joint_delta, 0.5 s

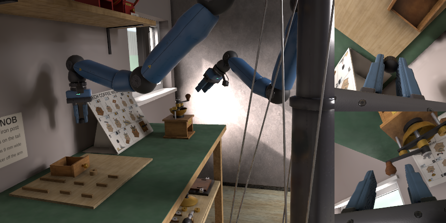R joints 0 14 111 19 -82 -7, 627 -141 1040, 64 33 -69, -28 94 19, 50. L joints 31 42 66 0 -108 -53, 583 513 986, 0 0 -100, 37 93 0, 23. Torso joints 725. Base. Camera -627 824 1219, 85 -50 -18, -52 -85 -6

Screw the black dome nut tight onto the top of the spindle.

R511525463543511693500 L500500500500500500477 B500500500
